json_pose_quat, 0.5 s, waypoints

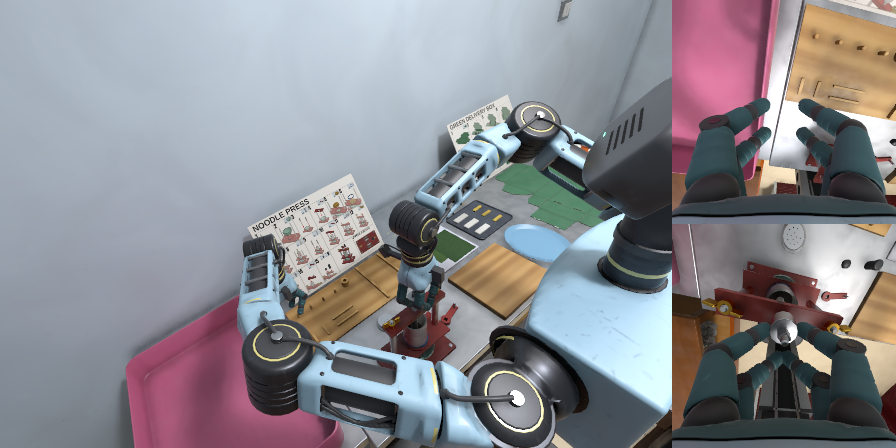R 323 100 252, -1 -5 -100, 22 -98 4, 23, tips 19 -20 131, 19 19 131, -19 3 131, -19 -7 130. L 565 330 175, 0 0 -100, 18 -98 0, 28, tips 18 22 131, 19 -22 131, -19 -23 131, -19 23 131. Base. Camera 11 429 832, 70 -37 -61, -57 -80 -17
{"right": {"position": [0.323, 0.100, 0.252], "rotation": [0.023, 0.994, 0.109, -0.010], "gripper": 0.023, "thumb": [0.019, -0.020, 0.131], "index": [0.019, 0.019, 0.131], "middle": [-0.019, 0.003, 0.131], "ring": [-0.019, -0.007, 0.130]}, "left": {"position": [0.565, 0.330, 0.175], "rotation": [0.001, 0.996, 0.088, 0.001], "gripper": 0.028, "thumb": [0.018, 0.022, 0.131], "index": [0.019, -0.022, 0.131], "middle": [-0.019, -0.023, 0.131], "ring": [-0.019, 0.023, 0.131]}, "base": [0.000, 0.000, 0.000]}

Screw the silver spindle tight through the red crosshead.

{"right": {"position": [0.329, 0.118, 0.251], "rotation": [0.014, 0.876, -0.482, -0.022], "gripper": 0.008, "thumb": [0.018, -0.003, 0.124], "index": [0.019, -0.009, 0.117], "middle": [-0.019, -0.024, 0.112], "ring": [-0.019, 0.019, 0.114]}, "left": {"position": [0.564, 0.330, 0.175], "rotation": [0.001, 0.996, 0.088, 0.002], "gripper": 0.029, "middle": [-0.019, -0.022, 0.131]}}
